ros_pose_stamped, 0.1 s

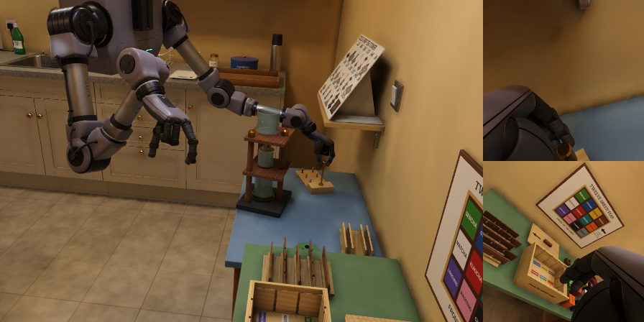R 430 -367 415, 7 -30 -95, 100 -4 8, 90, tips 15 -5 124, 25 99 125, 5 99 125, -11 40 66, -27 38 59. L 643 433 129, 16 -25 -96, -85 -53 0, 11, tips 15 -34 124, 22 -60 125, 5 -60 126, -11 -40 64, -27 -37 58. Base. Camera 904 -1112 792, -34 85 -40, 92 39 5
right_pose: {position: {x: 0.4305, y: -0.3667, z: 0.4153}, orientation: {x: 0.718, y: 0.679, z: -0.079, w: 0.132}}
right_gripper: {position: 0.0896}
right_thumb: {thumb_x: 0.0145, thumb_y: -0.0055, thumb_z: 0.1245}
right_index: {index_x: 0.0253, index_y: 0.0990, index_z: 0.1255}
right_middle: {middle_x: 0.0050, middle_y: 0.0992, middle_z: 0.1251}
right_ring: {ring_x: -0.0113, ring_y: 0.0399, ring_z: 0.0659}
right_little: {little_x: -0.0271, little_y: 0.0378, little_z: 0.0595}
left_pose: {position: {x: 0.6428, y: 0.4328, z: 0.1289}, orientation: {x: 0.864, y: -0.481, z: 0.131, w: 0.071}}
left_gripper: {position: 0.0110}
left_thumb: {thumb_x: 0.0152, thumb_y: -0.0342, thumb_z: 0.1243}
left_index: {index_x: 0.0216, index_y: -0.0604, index_z: 0.1254}
left_middle: {middle_x: 0.0050, middle_y: -0.0600, middle_z: 0.1255}
left_ring: {ring_x: -0.0113, ring_y: -0.0400, ring_z: 0.0642}
left_little: {little_x: -0.0270, little_y: -0.0374, little_z: 0.0581}
base: {forward: 0.0000, left: 0.0000, turn_left: 0.000}

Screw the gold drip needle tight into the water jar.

right_pose: {position: {x: 0.4306, y: -0.3667, z: 0.4153}, orientation: {x: 0.718, y: 0.679, z: -0.079, w: 0.132}}
right_thumb: {thumb_x: 0.0147, thumb_y: -0.0048, thumb_z: 0.1245}
right_index: {index_x: 0.0249, index_y: 0.0989, index_z: 0.1255}
right_middle: {middle_x: 0.0050, middle_y: 0.0994, middle_z: 0.1251}
right_ring: {ring_x: -0.0114, ring_y: 0.0402, ring_z: 0.0656}
right_little: {little_x: -0.0274, little_y: 0.0378, little_z: 0.0590}
left_pose: {position: {x: 0.6428, y: 0.4327, z: 0.1448}, orientation: {x: 0.864, y: -0.481, z: 0.131, w: 0.071}}
left_gripper: {position: 0.0000}
left_thumb: {thumb_x: 0.0169, thumb_y: -0.0517, thumb_z: 0.1178}
left_index: {index_x: 0.0206, index_y: -0.0514, index_z: 0.1223}
left_middle: {middle_x: 0.0050, middle_y: -0.0515, middle_z: 0.1216}
left_ring: {ring_x: -0.0113, ring_y: -0.0400, ring_z: 0.0613}
left_little: {little_x: -0.0270, little_y: -0.0374, little_z: 0.0557}
